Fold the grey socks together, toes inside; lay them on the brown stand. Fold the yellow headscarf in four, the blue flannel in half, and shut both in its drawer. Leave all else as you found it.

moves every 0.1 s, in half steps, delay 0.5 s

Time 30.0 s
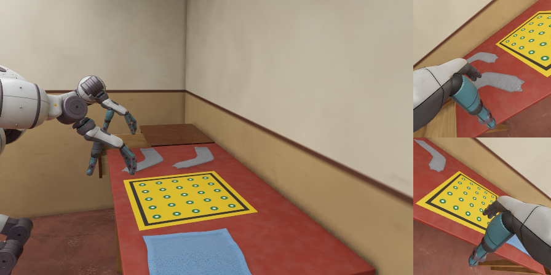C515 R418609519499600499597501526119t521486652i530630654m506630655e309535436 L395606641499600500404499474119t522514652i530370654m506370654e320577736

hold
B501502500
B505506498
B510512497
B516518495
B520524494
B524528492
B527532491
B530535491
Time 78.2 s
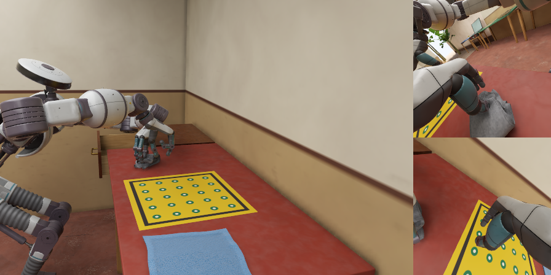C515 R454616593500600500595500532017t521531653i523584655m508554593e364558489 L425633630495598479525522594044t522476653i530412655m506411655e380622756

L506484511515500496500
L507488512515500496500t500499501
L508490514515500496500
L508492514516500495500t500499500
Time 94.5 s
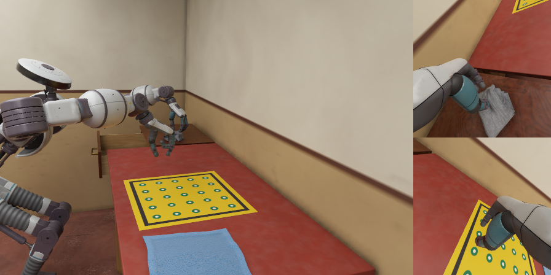C515 R454616593500600500595500532017t521531653i523584655m508554593e364558489 L457627761493600503411492544033t522470653i530416654m506416654e332598800

L491492482
hold
hold
hold
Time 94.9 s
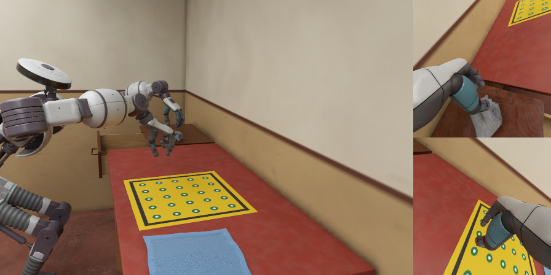C515 R454615593500600500595500532017t521531653i523584655m508554593e364558489 L450618747498600502410498544043t522474653i530410655m506410654e329596801

Lt500502500i500497500m500501499
Lt500511502i498488502m500514491
Lt500522502i495473501m501527473
Lt500528500i493471499m502531452
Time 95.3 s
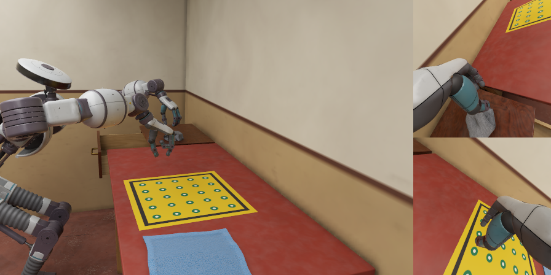C515 R454615593500600500595500532017t521531653i523584655m508554593e364558489 L447615742501600500410500544043t522474653i530410655m506410655e328596802

Lt500527497i494475496m502518455
Lt500518497m501505473
Lt500511498m501503490
Lm501502494
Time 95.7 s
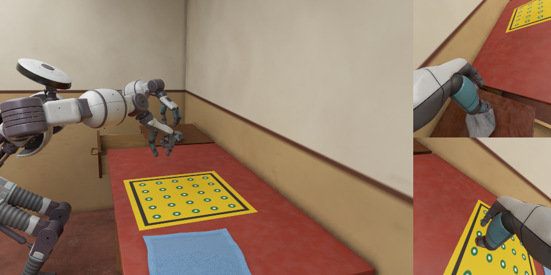C515 R454615593500600500595500532017t521531653i523584655m508554593e364558489 L447615742500600500410500544050t521481655i529401656m506420648e328596802

Ri500501500 Lt500497501
R506502485t500496500i499504500 L502502476500496500500t500492502i500503501m500500497e508492497
R518506464t500493500i499507500 L507506440500490500500t500489501i500506502e523492490
R528510444t500490500i499510500 L510508407500486500500t500489500i500509501e546494481
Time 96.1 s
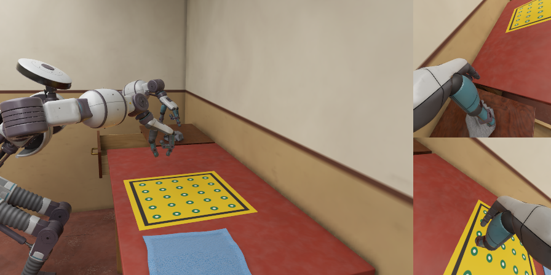C515 R454615593500600500595500532017t521531653i523584655m508554593e364558489 L447616742500600500410500544083t521511653i522371653m508444598e328596802

R532512436t500491500i499509500 L514510392500484500500t500490500i500510501e555498476
R534512435i499505500 L513512390500482500500t500490500i500510500e561500472
R533508438 L513508390500482500500t500490500i500510500e565496466
R532510436 L511510392500482500500t500489500i500510500e568494461
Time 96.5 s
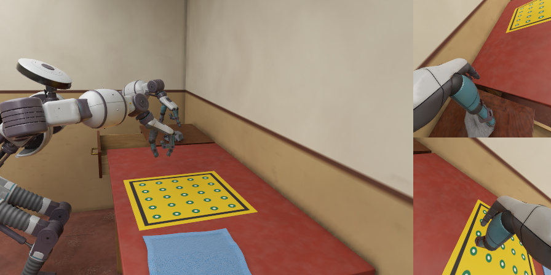C515 R455616592500600499595500532020t521529653i523587655m508554593e363558489 L448616739500600500409500542078t521508654i522372653m509446593e328596802

R532510436 L513508390500482500500t500489500i500510500e572494456
R534514435 L513510390499482498500t500491500i499510500e574496449
R535512436499498498500 L513512390500484500500t500502500i500501500e576496445
R532510436 L513512390500484500500t500498500i500504500m500500498e577494440
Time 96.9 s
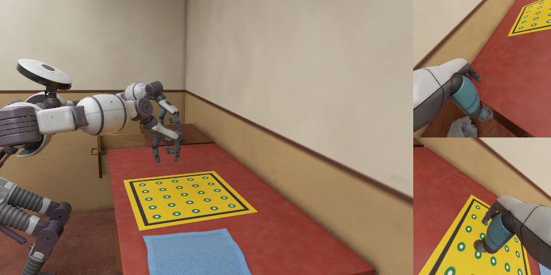C515 R462618579499600500595501532035t521520653i522596655m508554593e360564485 L450618717500600500405500531058t522494654i522386655m509446593e338595797

R532512436 L513512390500482500500t500501500i500502500m500500499e578496434
R534508435 L513506390499482498500t500497500i500504500e576492428
R532512436 L513508390500482500500e577492420
R532510436 L514510392500482500500t500493499i500507499m500500498e574492415
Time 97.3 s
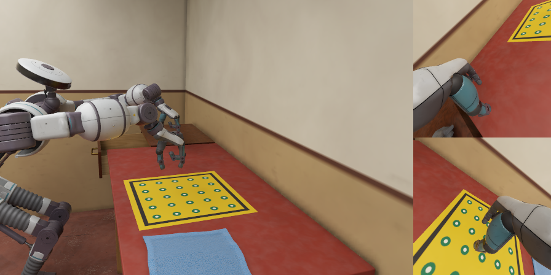C515 R469620566499600500595501533035t521519653i521596655m508554593e357567482 L453620695500600500402500519040t521482654i521399655m509446593e353594788

R532512436 L513512390500482500500t500499500i500502500m500500501e572494409
R532510436500498500500 L513512390500482500500t500496500i500505500m500499500e568494404
R533510438 L511512392500482500500t500502500i500498500m500500502e562492403
R535508436 L513510390500482500500m500500501e558490397
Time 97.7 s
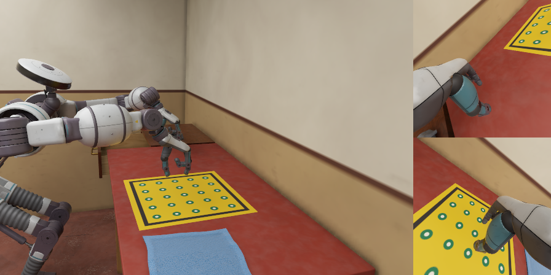C515 R475622552500600500594500534035t521519653i521596655m508554593e355571481 L455622672500600500400500506039t522483654i522401655m509446592e369593774

R532512436 L511508392500482497500e552492396
R532510436499500498500 L512510389500484497500e549494388
R532512436 L513512390500484500500e544498385
R532510436 L513510390500482500500e537496382
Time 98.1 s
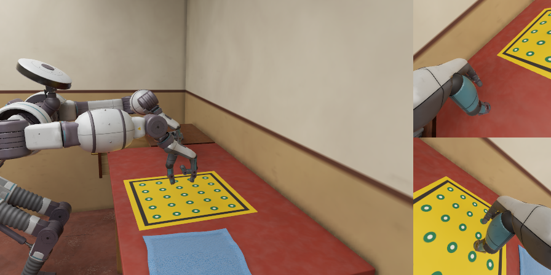C515 R482624539499600500594501534035t521519653i521596655m508554593e355573480 L458625650499600500400499493033t521479653i522406655m509446592e384591755

R532510436 L511510392500482500500e530496383
R532510439 L511510394500484500500e524498385
R530510443 L510512400500484500500e516490391
R522508459 L508510427499488498500e508482421
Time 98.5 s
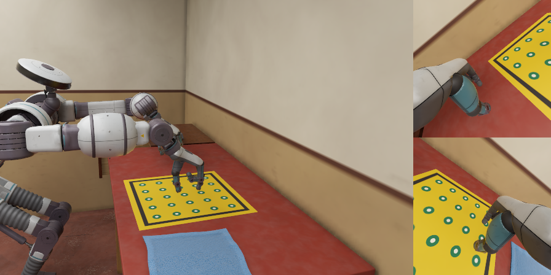C515 R489626526499600500594500535035t521519653i521596655m508554593e357573481 L461627627500600500402500480036t522481653i522403654m509446593e396589733

R510502480
L500498497
hold
R501498502 L498500501500500500500
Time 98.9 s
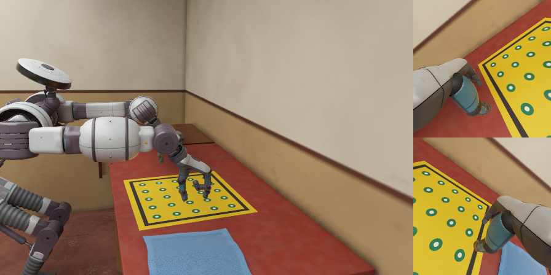C515 R496629513499600500594500535035t521519653i521596655m508554593e360573483 L463629605499600500405499468036t522481653i522403654m509446593e402589709

L499502498
R502506499 L502506499
R501524502500498500500 L504522499e498488504
R505542504 L506542501e498484504
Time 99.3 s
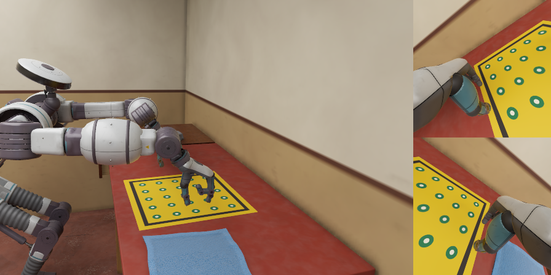C515 R498629510500600500594500535035t521519653i521596655m508554593e362574484 L464629598500600500407500464036t522481653i522403654m509446593e403586698

R507550502 L508550501e500498503
R507548502 L507548500
R504536502 L504536499
R501524502 L500524500
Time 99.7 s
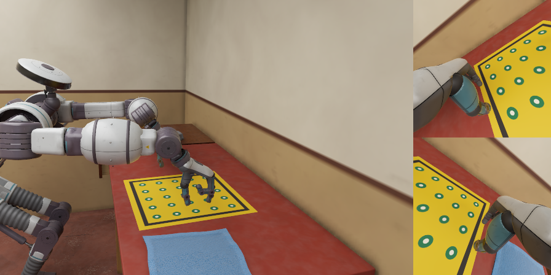C515 R498630509500600500594500535035t521519653i521596655m508554593e362574484 L464630598500600500407500464036t522481653i522403654m509446593e403587698

R500518500 L500520500
R500518500 L500518500
hold
hold
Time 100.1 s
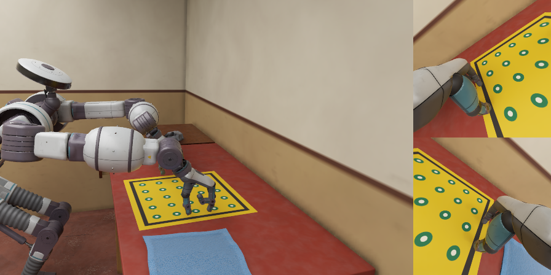C515 R499640510500600500593500536035t521519653i521596655m508554593e364576484 L466640598500600500407500464036t522481653i522403654m509446593e403586699

hold
R499510498t501502500i500499500 L500508500t500498500i500502500
R498506497t501506500i501496500m500500499 Lt500497500
R498506497t501511499i501491499m501500497 L499508498t500492500i500507500m500500497
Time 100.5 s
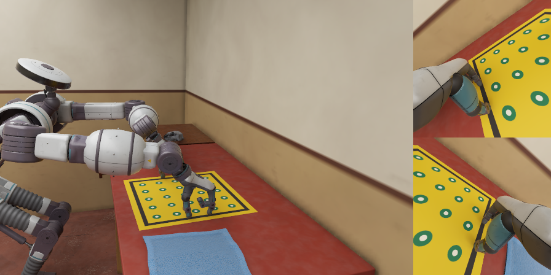C515 R499642510500600500593500536036t521519653i521596655m508554593e364577485 L466643598500600500407500464036t522481653i522403654m509446593e403589699

Rt502514498i502486498m501499496 Lt500488499i501512499m500501496
R499506498t501514498i501487498m500500496 L497508500t501487498i502514498m500501496
R499506498t501511499i501491499m500500496 L497508500t501488498i502513498m500500496
R498504497t500508499i501494499m500500496 L498508497t500491498i501509499m500500496
Rt500507499i501494499m500500496 L498506497t500492499i500506500m500500496
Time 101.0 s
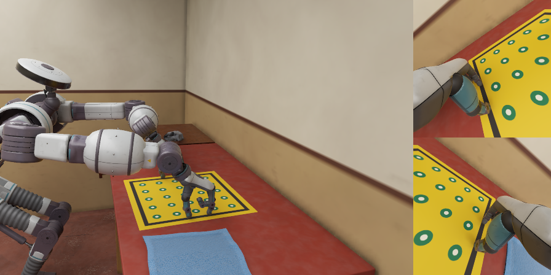C515 R499642510500600500593500536032t521521653i522595655m508554592e364577484 L466643598501600500407501464035t522480653i522403654m509446593e403589699

R499504498t500506499i501494499m500500496 Lt500494500i500506500m500500496
R497502500t500505500m500500496 L496506498t500495500m500500496
Rt500505500i500496500m500500497 Lt500495500i501507499m500500496
R499502498t500505499i500497500m500501497 L496506498t500495499i501507499m500499497
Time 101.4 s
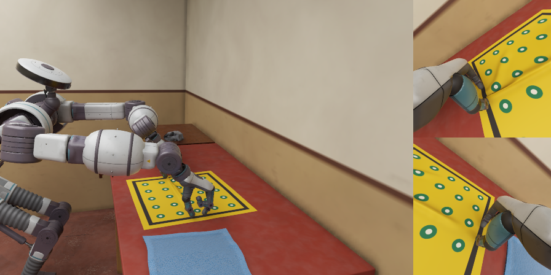C515 R498642510500600500593500536011t522536652i523580653m509554587e364577484 L465643598500600500407500464014t522466652i523417653m509446587e403590699

R498502497t500505499i500496500 L496506498t500495499i501507499
Rt500504499m500502499 L496506498t500496499m500498498
R499502498t500503500i500496500m500502499 L495506496t500497499i500504499
R497502500t500503500 Lt500497500i500504500
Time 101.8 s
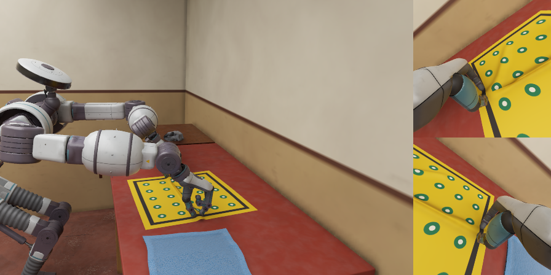C515 R498642510500600500593500536001t522542651i524574652m509554582e363577484 L465643598501600500407501464004t522459651i524422653m509446582e403590699

Rt500503500i500496499 L496504498
R498502497t500504499i500496499 L496504498t500498500i500503499
R499502498 L495506496t500496500i501505499
R497502500
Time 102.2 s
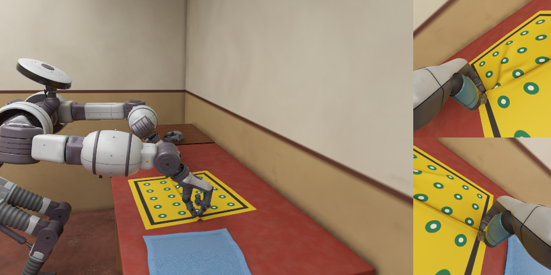C515 R497642509500600500593500536000t522548650i525570652m509555579e362577483 L464644598501600500407501464000t522453650i525428652m509445579e403590699

R497502500t500503499i500496499 L496504498
R498502497 L496506498t500496499i501505499
R499502498 L496506498t500495499i501506499
R499502498t500504499 L496506498
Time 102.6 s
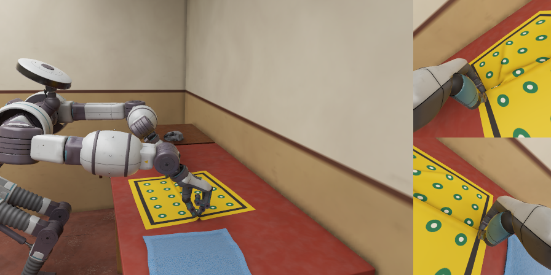C515 R497643509500600500593500536000t522550650i525567652m509556578e362577483 L463644598500600500407500464000t523451650i525431652m509444578e403590699

L496506498i501507498
R500500500 L496504498t500494498
R500490500i501496499 L499494498e500488497
R500478500 L499482498i501508498
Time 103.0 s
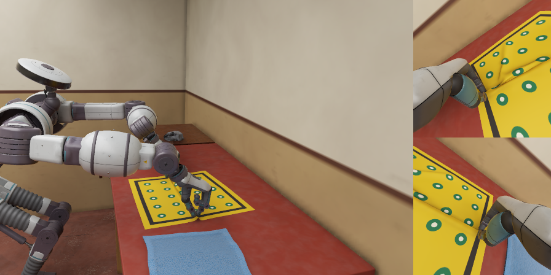C515 R496642509500600500593500536000t522550650i525567652m509556578e361577483 L463643598501600500407500464000t523450651i525431653m509444578e403590699

R500464500 L500466500
R500458500t500505499 L498458501
R501456502t499495503i498505503m500498515 L500456503t500493498i501508497
R500458500t499497503i499503503 L500460500
